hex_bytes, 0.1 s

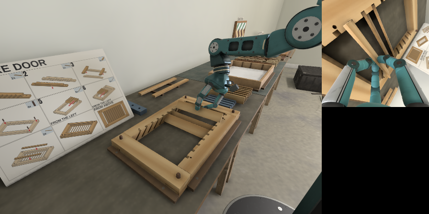R 148 308 549, -58 76 -29, -81 -49 33, 2, tips 0 -7 151, 12 7 152, -6 3 152. Base. Camera 357, -1 48 88, 100 2 0

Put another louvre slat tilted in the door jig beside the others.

7FE7EE83C7C986581FFC6800800800800800800800800800800800800
